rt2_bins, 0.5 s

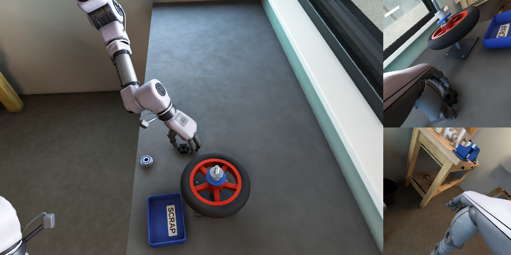R 619 68 81, 0 0 -100, 100 0 0, 96, tips 15 -12 123, 26 105 124, 5 106 125, -16 106 122, -40 102 103. L 305 481 16, 0 0 -100, -70 -71 0, 49, tips 15 -15 124, 23 -78 125, 5 -79 125, -12 -41 60, -27 -38 54. Base. Camera 789 349 735, -60 20 -77, 34 94 -1

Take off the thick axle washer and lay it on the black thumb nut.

0 128 128 128 128 128 128 0 128 128 128 128 128 128 128 128 128 128 128 128 128 128 128 135 132 179 128 128 128 117 128 127 128 128 128 128 128 128 128 128 129 131 128 128 130 128 128 128
